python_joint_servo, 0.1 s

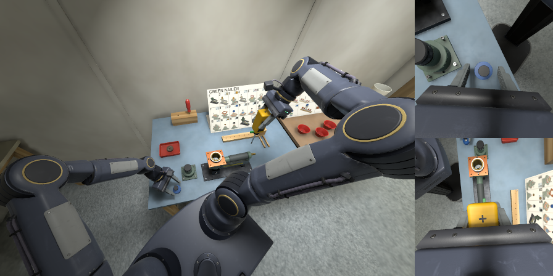R joints -7 -20 -58 96 -7 88 -113, 192 -478 1165, 20 36 -91, 87 -49 -1, 42. L joints -14 67 15 100 -11 39 -111, 313 -71 845, -43 -25 -87, -52 86 0, 58. Torso joints 584. Base. Head -41 53. Camera 28 -50 1589, 46 -39 -80, -65 -76 0
right.servo_j([-0.121, -0.340, -1.004, 1.678, -0.116, 1.541, -1.970])
right.gripper.move(0.042)
left.servo_j([-0.245, 1.172, 0.261, 1.743, -0.200, 0.686, -1.937])
left.gripper.move(0.058)
torso.move(0.584)
base.move(0.000, 0.000, 0.000)
head.move(-0.707, 0.925)

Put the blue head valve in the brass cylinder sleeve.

right.servo_j([-0.121, -0.341, -1.002, 1.676, -0.116, 1.543, -1.969])
right.gripper.move(0.032)
left.servo_j([-0.244, 1.178, 0.259, 1.743, -0.202, 0.680, -1.938])
